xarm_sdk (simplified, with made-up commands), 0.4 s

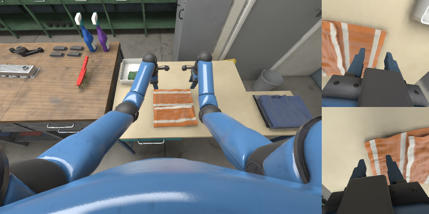R 644 -253 924, 4 8 -100, -100 3 -4, 48. L 656 -6 923, 6 -12 -99, 100 -3 7, 48. Base. Camera 96 -4 1616, 48 -3 -88, -6 -100 0
right.set_servo_cartesian([644.2, -252.9, 923.5, -178.0, 4.9, -91.4])
right.set_gripper_position(438)
left.set_servo_cartesian([656.4, -5.8, 923.2, 176.0, 6.7, 87.7])
left.set_gripper_position(430)
base.move(0.0, 0.0, 0.0)

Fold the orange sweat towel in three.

right.set_servo_cartesian([669.6, -252.8, 931.6, -183.1, 4.1, -91.8])
right.set_gripper_position(411)
left.set_servo_cartesian([683.1, -6.7, 931.3, 180.2, 6.2, 88.2])
base.move(-0.3, -0.1, 0.0)
